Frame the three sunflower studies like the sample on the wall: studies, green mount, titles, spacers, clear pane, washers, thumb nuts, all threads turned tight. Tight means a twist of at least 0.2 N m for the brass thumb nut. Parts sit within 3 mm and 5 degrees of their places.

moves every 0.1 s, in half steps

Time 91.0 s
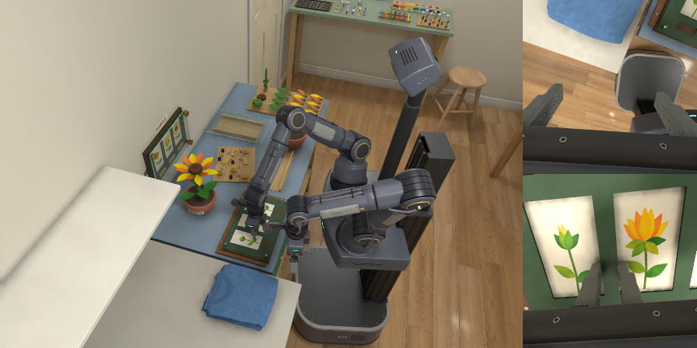C545 R503825485500600500531500595019e535715535 L532769423500600500505500600110e606683419

hold
hold
R502500502500500500511 L500498480
L500498454
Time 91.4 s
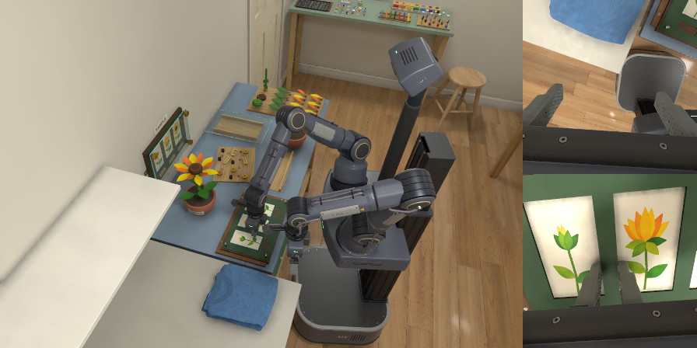C545 R503825485500600500531500595019e535716535 L532769420500600500505500600110e605683420

L499498429
L498498419
L499498429
R502496502 L500500450
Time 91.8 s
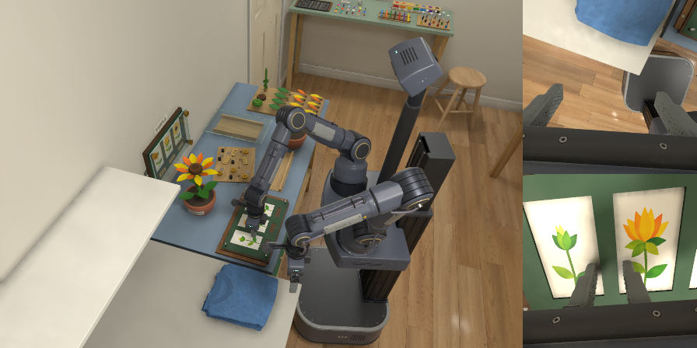C545 R503826485500600500531500595030e535716535 L531769405500600501505499600110e603682420

R502476502 L501500474
R501452508500502500495 L501498492
R494442535500514502500
R485448569500526502500
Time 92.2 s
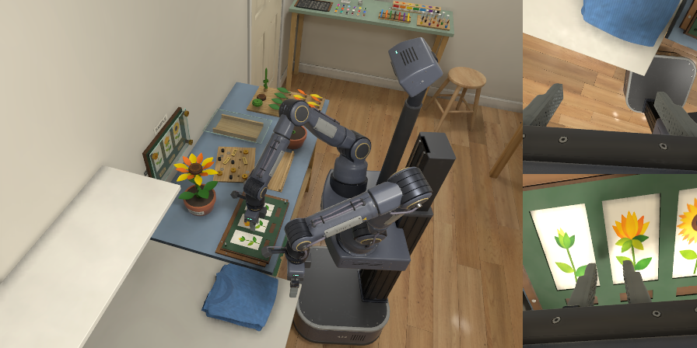C545 R501817490499600500537500593030e538711538 L531769402500600500505500600110e602682420

R480468596500536500500
R478488608500540498500
R476500612500542500500e508490564
R476500614500544500500
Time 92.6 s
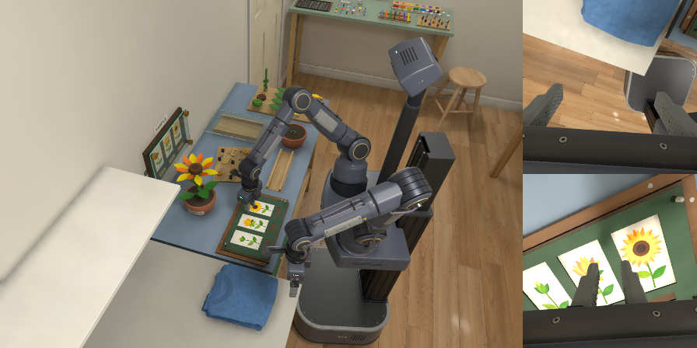C545 R496814512500600500563500578025e541706551 L531769403500600500505500600110e602682420

R478500612500542500500
R476498614500542500500
R476500614500542500500
R476500612500542500500
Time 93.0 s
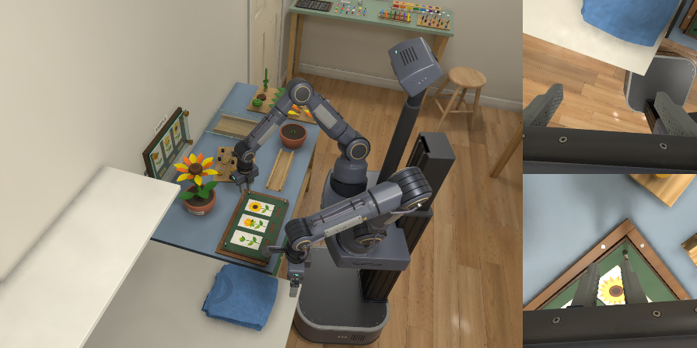C545 R491814536500600500583500555025e544704562 L531769403500600500505500600110e602682420

R476500610500542500500
R476498612502542500500
R476500612502544500500
R476500612500544500500e501514544
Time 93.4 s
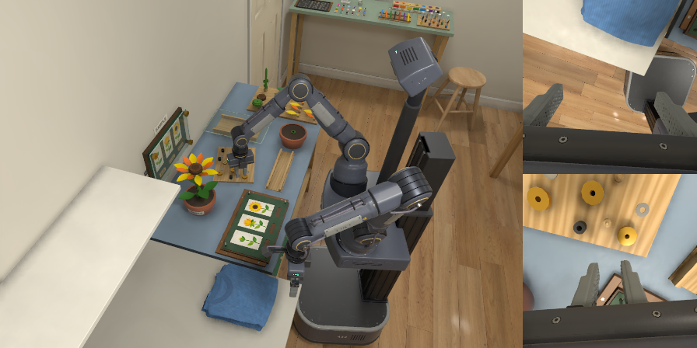C545 R486814559500600500596500526025e545706570 L531769403500600500505500600110e602682420

R476500612500542500500e501518544
R476500610500540502500e497522538
R478500608502540500500e496524534
R476500612502542500500
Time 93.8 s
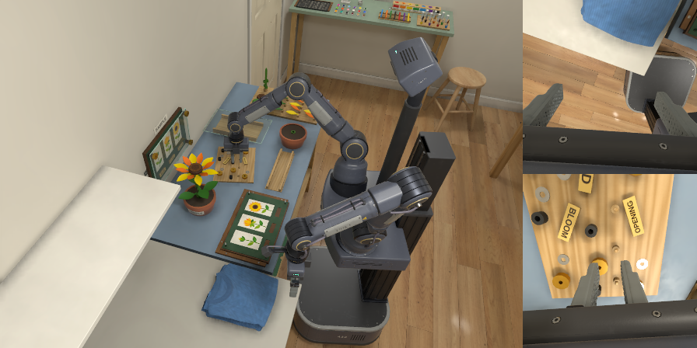C545 R481815579500600500600500501025e545710579 L531769403500600500505500600110e602682420

R476502610500542500500
R479508604500540502500
R484514583500532502500
R489520553500520500500
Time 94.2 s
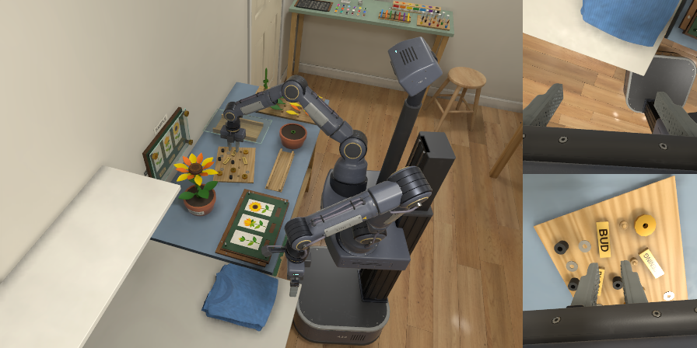C545 R476817601500600499596500471025e542717585 L531769403500600500505500600110e602682420

R495514526502510500500
hold
hold
hold
hold
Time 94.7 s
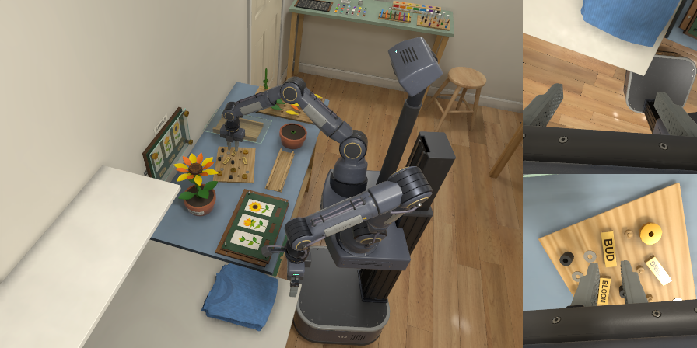C545 R476818603500600500595500469025e541719586 L531769403500600500505500600110e602682420

hold
R500498498
R500498496
hold
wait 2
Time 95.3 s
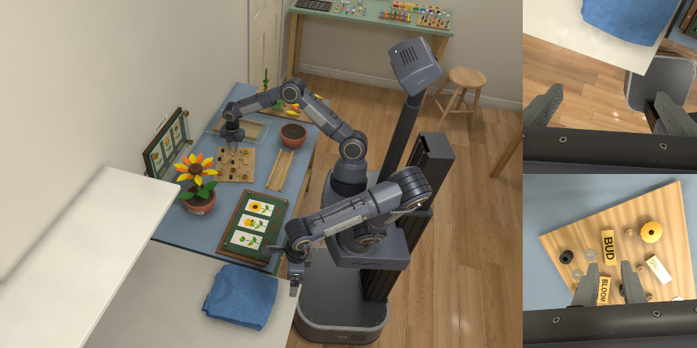C545 R476818603500600500595500469025e541719586 L531769403500600500505500600110e602682420

R508516515500498500500
R511534528500496500500
R509540523
R503532508
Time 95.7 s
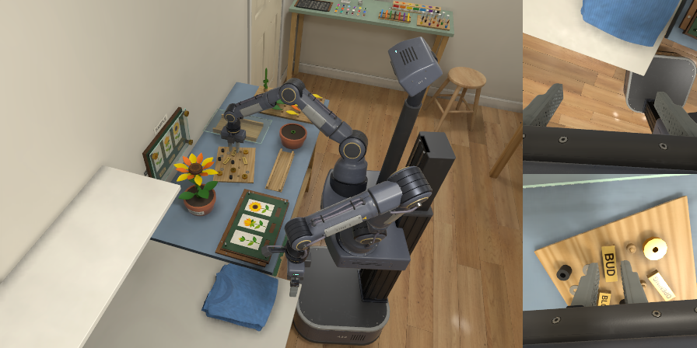C545 R477823606500600500596500470025e540723588 L531769403500600500505500600110e602682420

R502518498
hold
hold
R502498500500500500494
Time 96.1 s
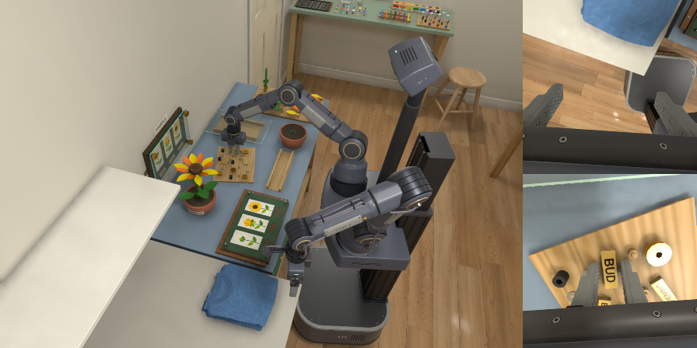C545 R477827607500600500596500470025e540724588 L531769403500600500505500600110e602682420

R502498500
hold
R502498500500500500494
R502498500500500500494
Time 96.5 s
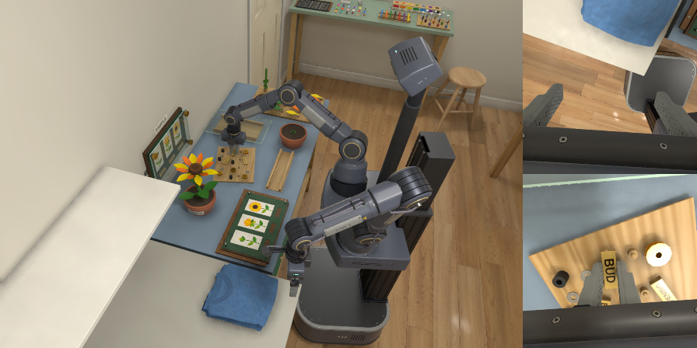C545 R477827607500600500596500470016e540724588 L531769403500600500505500600110e602682420

R502498500500500502494
hold
hold
hold
hold
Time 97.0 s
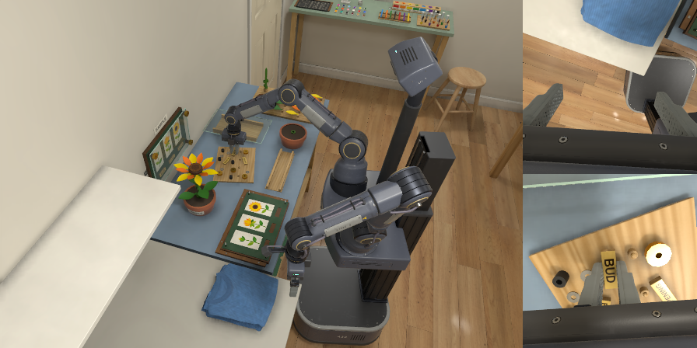C545 R477826607500600500596500470015e540724589 L531769403500600500505500600110e602682420

R502476500
R503452494500496500500
R507434473500482500500
R517436446500466498500
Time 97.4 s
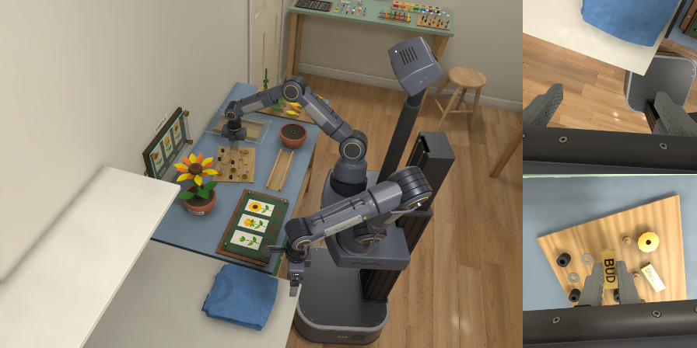C545 R478817603499600500598501479015e543718587 L531769403500600500505500600110e602682420

R524456418500448498500
R529482399500434500500
R532496389498428500500e516470482
R532498387498426500500e512476483
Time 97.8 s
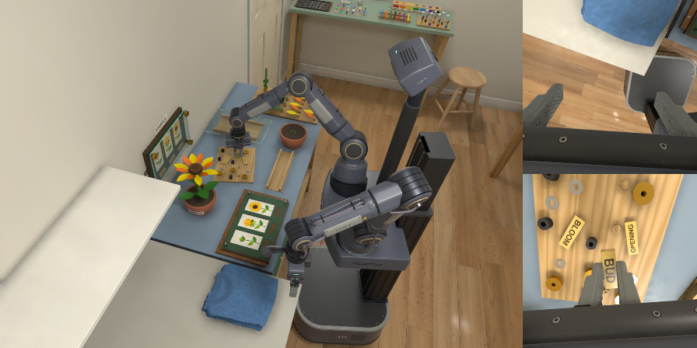C545 R484813582500600500597500526015e547709582 L531769403500600500505500600110e602682420

R532500385500426500500e507480479
R532500389500428500500
R532500389500428500500
R532500389500426500500
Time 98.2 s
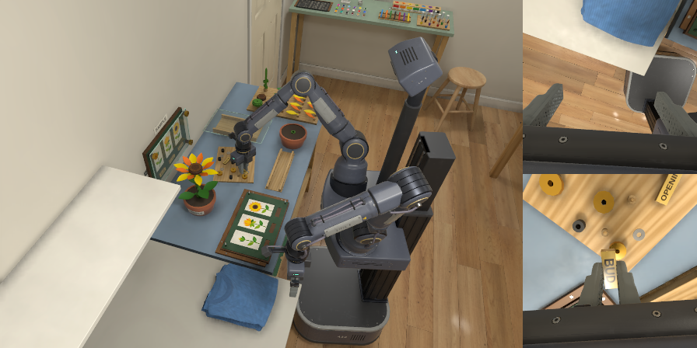C545 R490813559499600500570500571015e548705577 L531769403500600500505500600110e602682420

R532500387500426500500
R532500387498426498500
R532498389498428498500
R532500385500426500500
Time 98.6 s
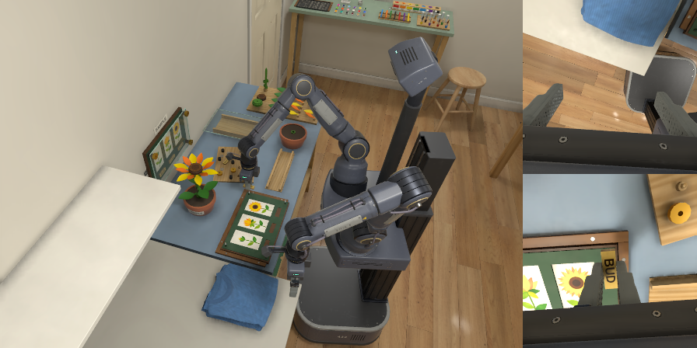C545 R496813535500600500523500597015e546704570 L531769403500600500505500600110e602682420

R532500389500428500500e478510463
R532500389500426500500e476516463
R532500389498426500500
R532500391498428500500
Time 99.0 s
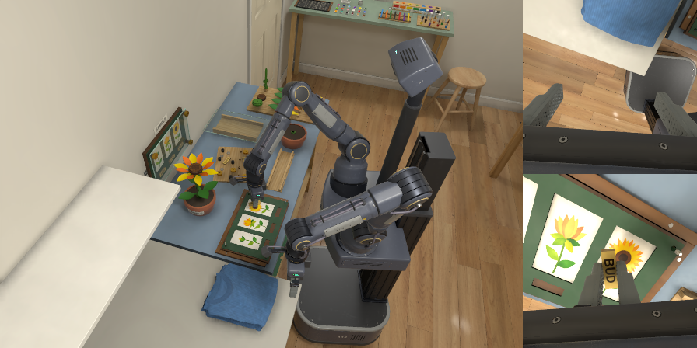C545 R503814511500600500470500595015e542707561 L531769403500600500505500600110e602682420

R532500389500428500500
R532500389500428500500
R532498389498428500500
R531500393498428500500
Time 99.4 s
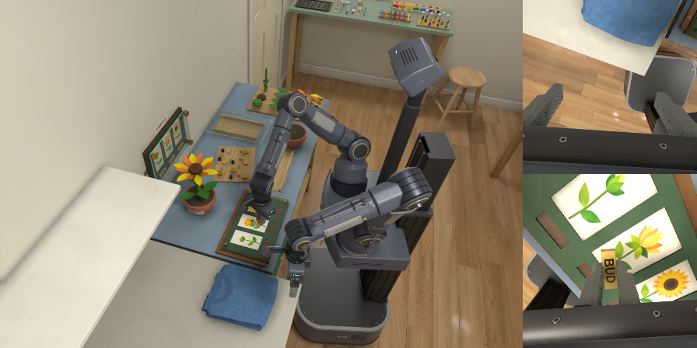C545 R509814487501600500425500567015e537711549 L531769403500600500505500600110e602682420

R531508393498428502500
R528518405500436502500e480542435
R520534436500458500500
R510542471500480500500
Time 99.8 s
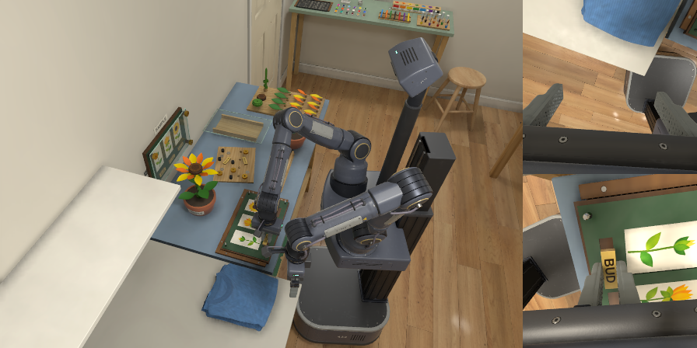C545 R514819470501600501406500533015e533719536 L531769402500600500505500600110e602682420

R505532493
hold
hold
R500498502500500500500
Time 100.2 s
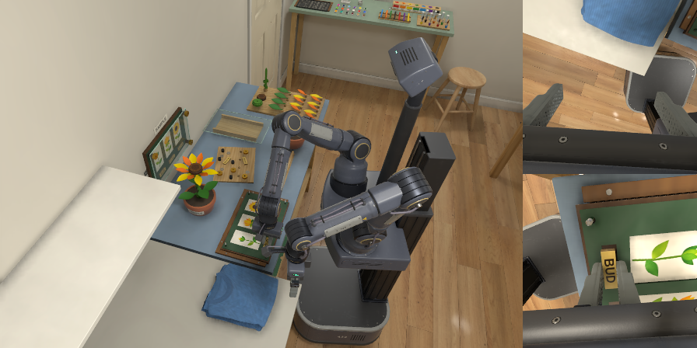C545 R514822470500600500405500532015e532722534 L531769403500600500505500600110e602682420

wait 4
R502498502
hold
R501498504
hold
R502498502
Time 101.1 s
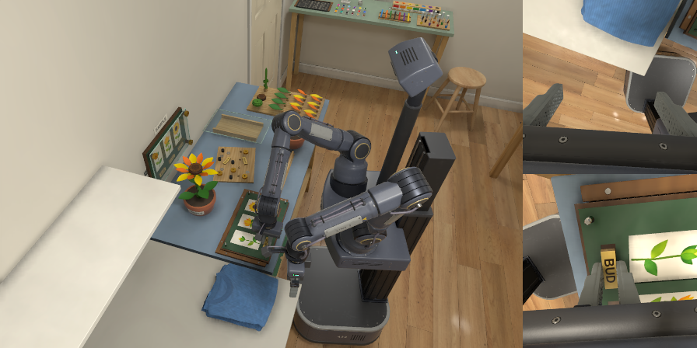C545 R514822470500600500405500532015e532722534 L531769403500600500505500600110e602682420

hold
R502500500
R502504500
R502508502
R502508502
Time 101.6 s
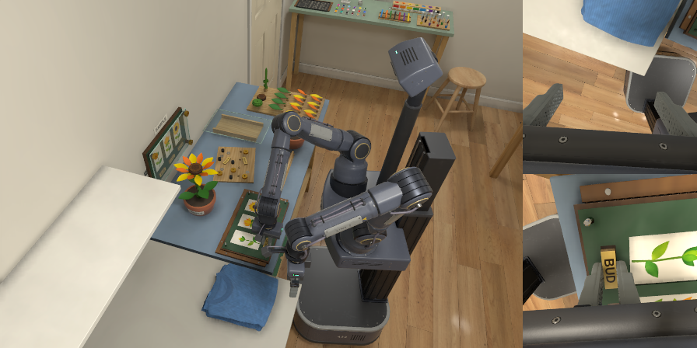C545 R514823470500600500405500532015e532722534 L531769403500600500505500600110e602682420

R502508502
R502506500
R502506500
hold
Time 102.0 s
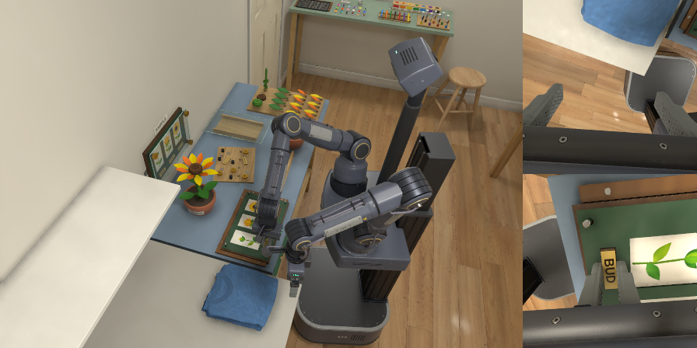C545 R514824470500600501405500532015e531723533 L531769403500600500505500600110e602682420

hold
R502500502
hold
R502498502500500500510
R502498502500500500509
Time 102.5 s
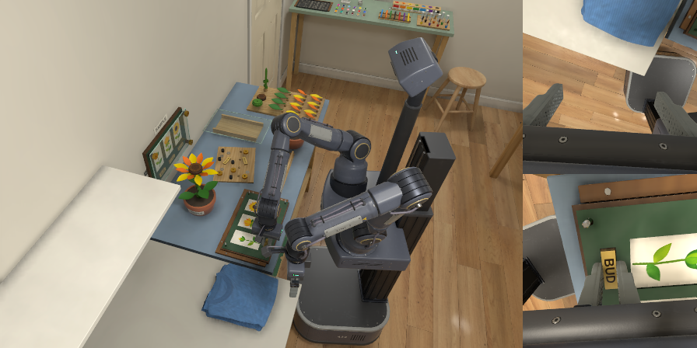C545 R514825470500600500405500532015e531723533 L531769403500600500505500600110e602682420

hold
hold
R502486502
R501462504
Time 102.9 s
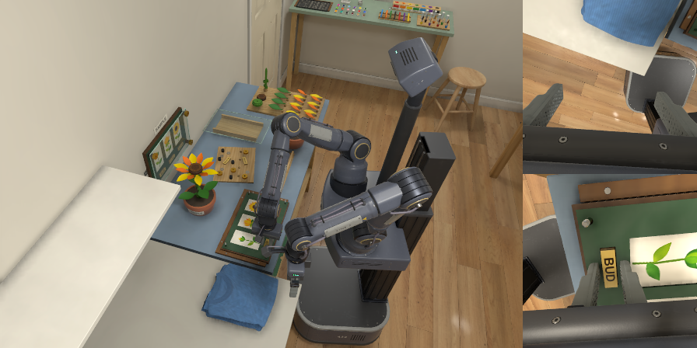C545 R514824470500600500405500532024e531723533 L531769403500600500505500600110e602682420

R497446524500496500500
R491448559500492500500
R485464591500488500500
R481482606498486500500e507480594
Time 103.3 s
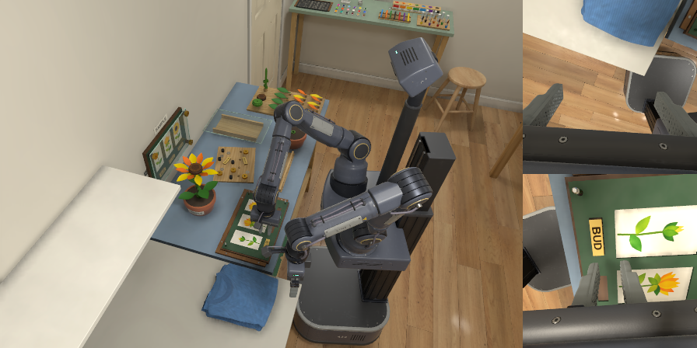C545 R512814480500600500404500527024e534716544 L531769403500600500505500600110e602682420

R480496614500484500500e506490596
R480502614500484500500
R480500612500484500500
R480500612500484500500
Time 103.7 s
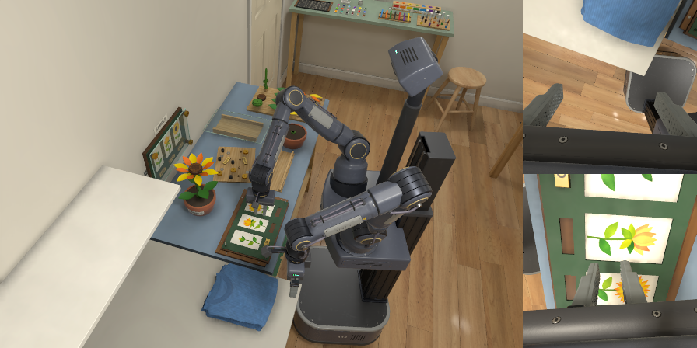C545 R507814504500600499401500516024e537713564 L531769403500600500505500600110e602682420

R480500614502484500500
R480500612502484500500
R480500612500484500500
R480500612500484500500e531506572
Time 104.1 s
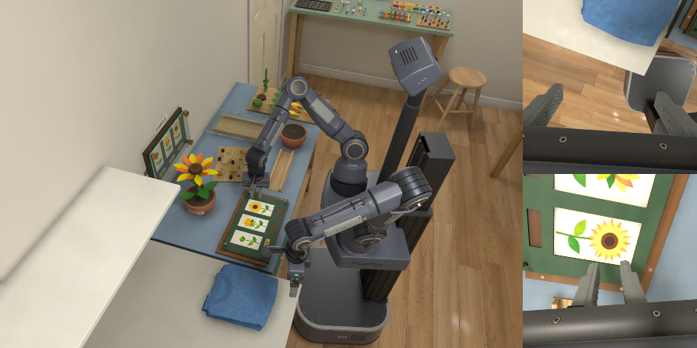C545 R503814525500600500400500505024e543712579 L531769403500600500505500600110e602682420

R480500612500484500500e534508569
R480498612500484500500e533508561
R480500612500484500500e533508557
R480500610502484500500e530510550
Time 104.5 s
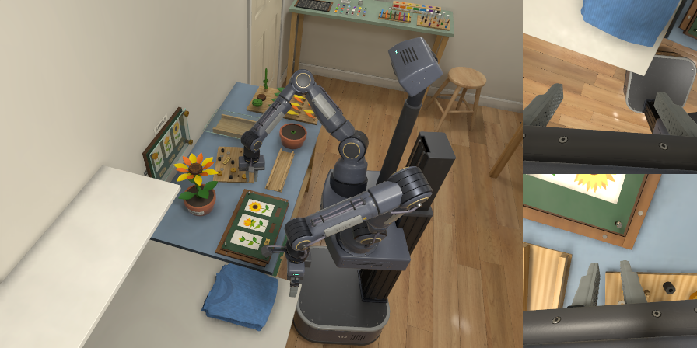C545 R498814551501600499400500492024e550714593 L531769403500600500505500600110e602682420

R480500610502484500500
R480500614500484502500
R480502612500484502500
R481504606500484500500
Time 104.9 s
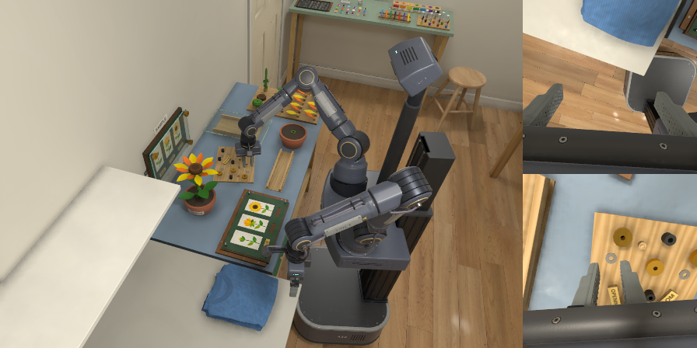C545 R494815575500600500402500481024e556717602 L531769403500600500505500600110e602682420

R484510593502486500500
R489520569502490500500
R493518537
R498508516500498500500
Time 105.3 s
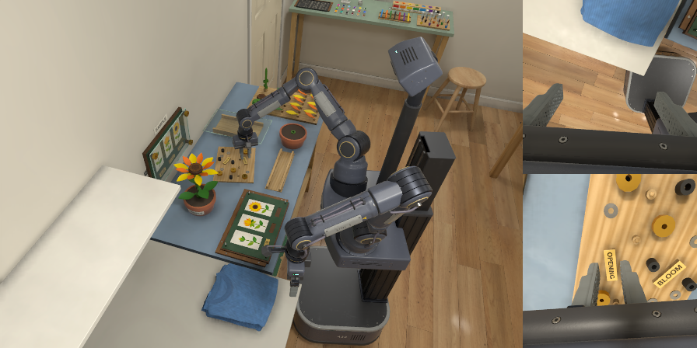C545 R491818589500600500404500474024e557721607 L531769403500600500505500600110e602682420

hold
hold
hold
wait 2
R500500496
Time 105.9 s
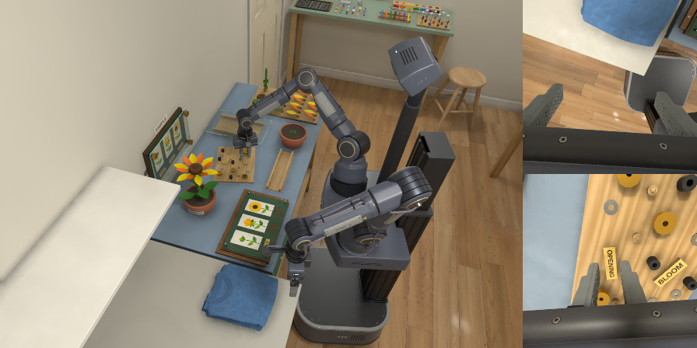C545 R491818590500600500404500473024e557721607 L531769403500600500505500600110e602682420

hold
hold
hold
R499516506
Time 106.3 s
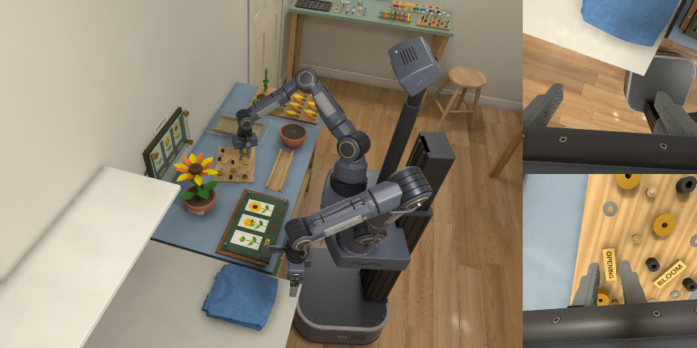C545 R491818590500600500404500473024e557721607 L531769403500600500505500600110e602682420

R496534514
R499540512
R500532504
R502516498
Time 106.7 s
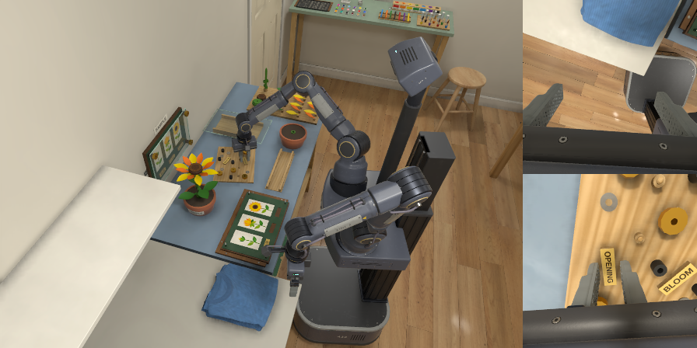C545 R490826592501600500404500473024e555726608 L531769403500600500505500600110e602682420

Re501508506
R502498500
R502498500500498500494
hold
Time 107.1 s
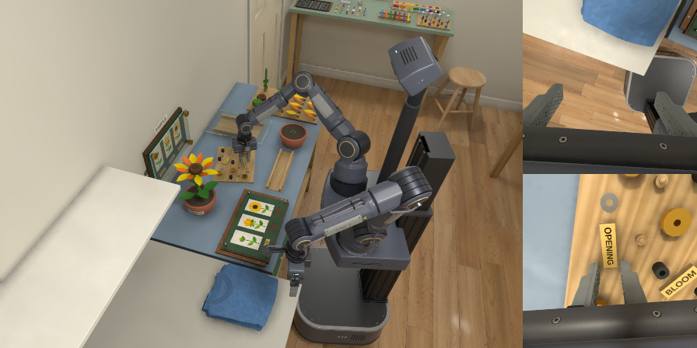C545 R490826592500600500404500473024e555727608 L531769403500600500505500600110e602682420

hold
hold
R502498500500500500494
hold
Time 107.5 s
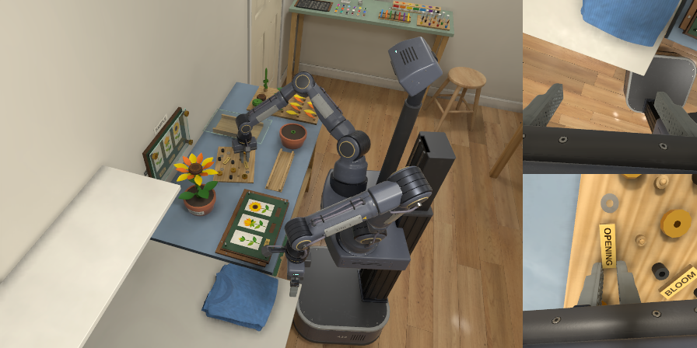C545 R490826592501600500404500472016e555727608 L531769403500600500505500600110e602682420

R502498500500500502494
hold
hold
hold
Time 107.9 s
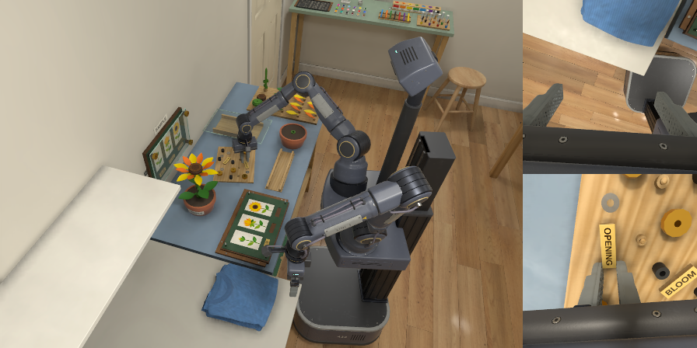C545 R490826592500600500404500472015e555727608 L531769403500600500505500600110e602682420

R500478500
R500456496500502500500
R506438481500504500500
R515436460500506498500
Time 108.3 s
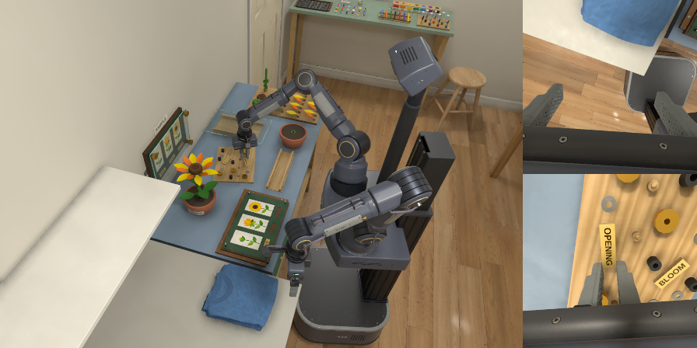C545 R491819590500600500404500474015e557722607 L531769403500600500505500600110e602682420

R523452432500512500500
R529478409500516500500
R533494397500516500500
R533498395500516500500e482482466
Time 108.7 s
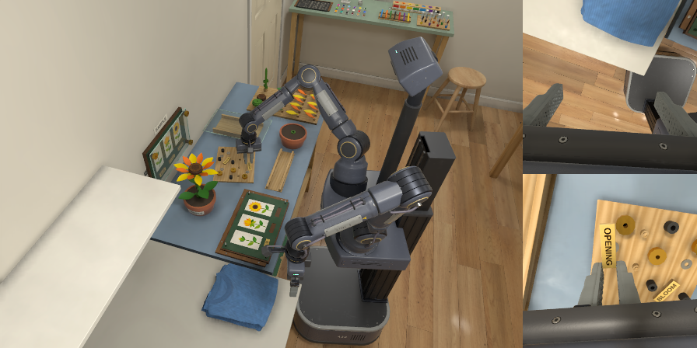C545 R495813576500600500402500482015e557714601 L531769403500600500505500600110e602682420

R533500399500518500500e480488467
R533500397500518500500
R533500397498518500500 L502498500
R533500399498516500500
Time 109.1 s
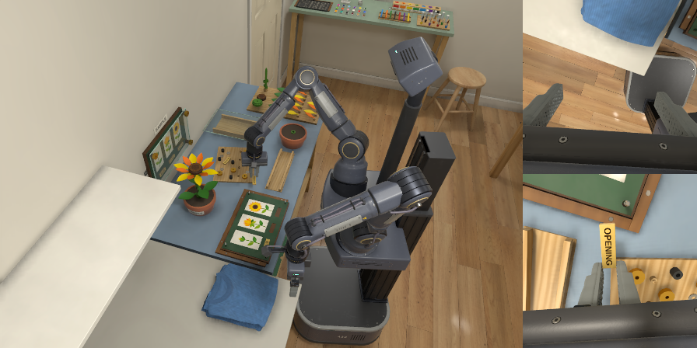C545 R502813552500600500400500496015e553711593 L531769403500600500505500600110e602682420

R533500397498518500500
R533498395500518500500
R533500397500518498500
R533500395500516500500
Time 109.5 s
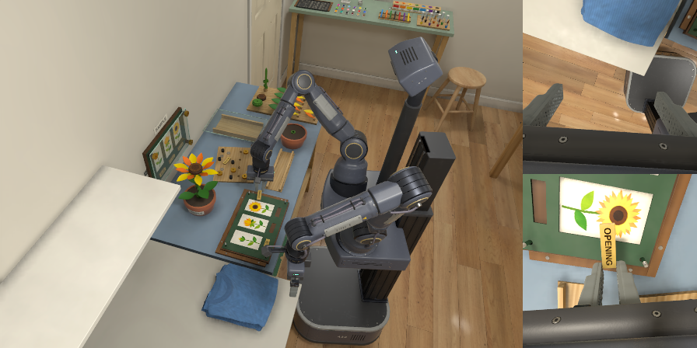C545 R509813530500600500400500508015e547709581 L531769403500600500505500600110e602682420

R533500397500516500500e469502438
R535500398500518500500e470506436
R533500399498518500500
R533500399498518500500
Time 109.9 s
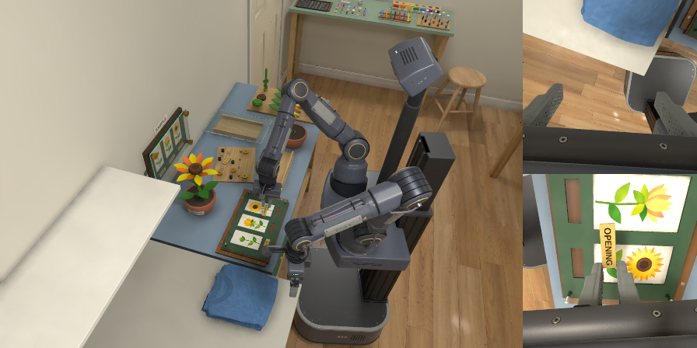C545 R515814508500600501402500521015e540709567 L531769403500600500505500600110e602682420

R530510403498516500500
R529522415500514500500
R519534446500510500500
R509540475
